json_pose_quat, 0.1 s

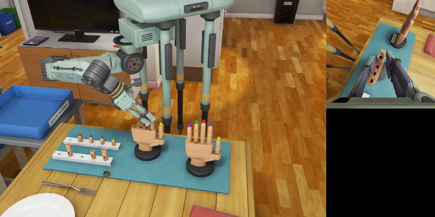R 336 435 997, -59 20 -78, 30 95 2, 27. Base. Camera 683 1257 1622, -37 -74 -55, -88 47 -3
{"arm": {"position": [0.336, 0.435, 0.997], "rotation": [0.328, -0.138, -0.933, -0.061], "gripper": 0.027}, "base": [0.000, 0.000, 0.000]}

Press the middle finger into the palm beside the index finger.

{"arm": {"position": [0.363, 0.425, 1.017], "rotation": [0.292, -0.029, -0.946, -0.136], "gripper": 0.029}}
